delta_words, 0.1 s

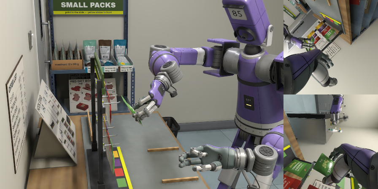R -13 458 1193, -83 53 -17, 20 -1 -98, 64, tips 15 7 125, 24 86 125, 7 86 125, -10 40 63. L 145 505 906, -81 -11 -57, 58 -11 -81, 40, tips 15 -19 125, 24 -74 125, 7 -74 125, -10 -40 66. Base. Camera 757, 1 31 95, 100 -2 0

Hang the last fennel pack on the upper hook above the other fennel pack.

R left 5 down 1 near 1 tipleft 2 close 3t500502500i500498500m500498500r500500500 L right 0 open 1t499500500i500500500m500500500r500500500 B500500500
